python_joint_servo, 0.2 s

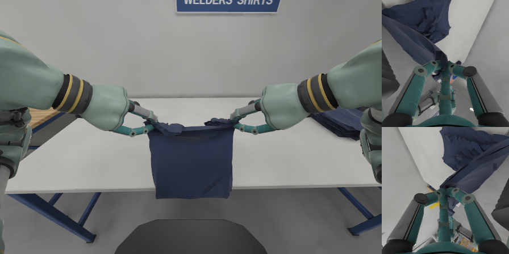R joints 91 44 -36 137 -128 119 70, 404 -125 309, 56 49 -67, -82 43 -38, 0, tips 0 -7 148, 8 6 150, -7 -1 147. L joints 92 41 -37 138 -129 120 72, 398 108 309, 55 -50 -67, 83 41 37, 0, tips 0 7 148, 9 -6 149, -5 -2 147. Torso joints 266. Base. Head 0 36. Camera 113 0 497, 81 0 -59, 0 -100 0
right.servo_j([1.586, 0.767, -0.629, 2.396, -2.239, 2.086, 1.220])
right.gripper.move(0.000)
right.move_thumb(0.000, -0.007, 0.148)
right.move_index(0.008, 0.006, 0.150)
right.move_middle(-0.007, -0.001, 0.147)
left.servo_j([1.601, 0.716, -0.643, 2.405, -2.248, 2.096, 1.257])
left.gripper.move(0.000)
left.move_thumb(0.000, 0.007, 0.148)
left.move_index(0.009, -0.006, 0.149)
left.move_middle(-0.005, -0.002, 0.147)
torso.move(0.266)
base.move(0.000, 0.000, 0.000)
head.move(0.001, 0.622)

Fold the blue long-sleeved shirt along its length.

right.servo_j([1.585, 0.767, -0.630, 2.395, -2.239, 2.085, 1.219])
right.gripper.move(0.026)
right.move_thumb(0.000, 0.014, 0.133)
right.move_index(-0.023, -0.013, 0.126)
right.move_middle(0.020, -0.011, 0.127)
left.servo_j([1.601, 0.716, -0.644, 2.403, -2.249, 2.095, 1.255])
left.gripper.move(0.025)
left.move_thumb(0.000, -0.014, 0.134)
left.move_index(-0.020, 0.012, 0.127)
left.move_middle(0.021, 0.011, 0.127)
head.move(0.002, 0.622)
